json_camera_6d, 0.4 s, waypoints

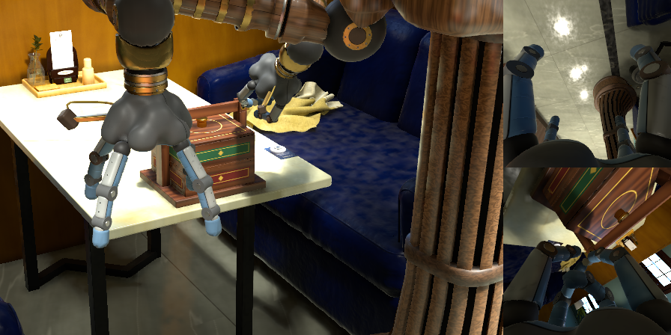R 8 -164 2093, -39 36 85, -33 -91 24, 0, tips 0 -30 179, 15 0 175, 0 -26 113, -15 0 175. L -149 57 1228, -2 92 39, -86 -21 47, 195, tips 0 110 179, 110 0 179, 0 -110 179, -110 0 179. Base. Camera 895, 2 -92 -39
{"right": {"position": [0.008, -0.164, 2.093], "rotation": [-0.859, 0.189, -0.476, -0.333, -0.912, 0.240], "gripper": 0.000, "thumb": [0.000, -0.030, 0.179], "index": [0.015, 0.000, 0.175], "middle": [0.000, -0.026, 0.113], "ring": [-0.015, 0.000, 0.175]}, "left": {"position": [-0.149, 0.057, 1.228], "rotation": [-0.513, 0.327, -0.794, -0.858, -0.213, 0.467], "gripper": 0.195, "thumb": [0.000, 0.110, 0.179], "index": [0.110, 0.000, 0.179], "middle": [0.000, -0.110, 0.179], "ring": [-0.110, 0.000, 0.179]}, "base": [0.000, 0.000, 0.000]}

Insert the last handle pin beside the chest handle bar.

{"right": {"position": [0.009, -0.164, 2.094], "rotation": [-0.859, 0.188, -0.476, -0.333, -0.911, 0.241], "gripper": 0.000, "thumb": [0.000, -0.029, 0.179], "index": [0.004, 0.000, 0.169], "middle": [0.000, -0.026, 0.114], "ring": [-0.004, 0.000, 0.168]}, "left": {"position": [-0.148, 0.056, 1.229], "rotation": [-0.516, 0.327, -0.792, -0.857, -0.211, 0.471], "gripper": 0.195, "thumb": [0.000, 0.110, 0.179], "index": [0.110, 0.000, 0.179], "middle": [0.000, -0.110, 0.179], "ring": [-0.110, 0.000, 0.179]}, "base": [0.000, 0.000, 0.001]}
